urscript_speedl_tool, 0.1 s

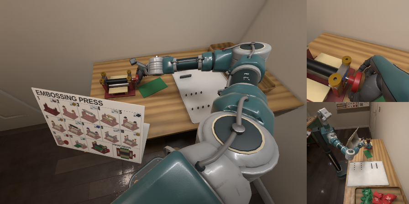R -101 504 484, -46 88 -6, -12 1 99, 33, tips 14 13 124, 15 77 125, 6 45 62, -10 43 56, -22 42 51. Base. Head -36 58. Camera 1380, 0 85 53, 100 0 0

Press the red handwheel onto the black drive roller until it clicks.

speedl(in_tool([-0.019, -0.002, -0.011, -0.02, 0.06, 0.03]), a=5)
rq_move(207)
set_thumb([0.000, 0.000, 0.000])
set_index([0.000, 0.000, 0.000])
set_middle([0.000, 0.000, 0.000])
set_ring([0.000, 0.000, 0.000])
set_little([0.000, 0.000, 0.000])
set_base([0.000, 0.000, 0.00])
set_head([0.00, 0.00])
